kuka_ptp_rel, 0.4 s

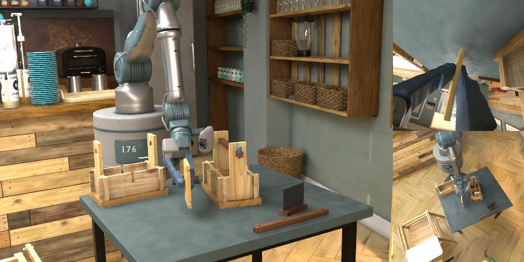R joints -23 49 123 19 -35 -3, 598 186 79, 68 8 -72, -10 99 1, 8. Torso joints 259. Base. Camera 1854 153 481, -98 5 -19, 6 100 -3

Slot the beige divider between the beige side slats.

PTP_REL {A1 2.36, A2 -7.32, A3 -1.48, A4 -2.62, A5 22.93, A6 -3.65}
GRIP(0.0)
